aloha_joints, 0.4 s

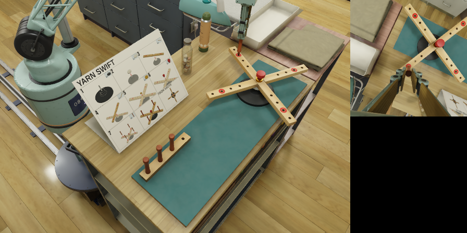R joints -33 42 77 -4 60 36, 801 479 226, 5 -4 -100, -2 -100 4, 19. Torso joints 254. Base. Camera 950 -652 995, -25 56 -79, 92 40 0
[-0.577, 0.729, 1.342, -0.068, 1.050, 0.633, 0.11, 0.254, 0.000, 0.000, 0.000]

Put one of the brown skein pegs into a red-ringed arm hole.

[-0.577, 0.736, 1.350, -0.068, 1.035, 0.635, 0.06, 0.254, 0.000, 0.000, 0.000]
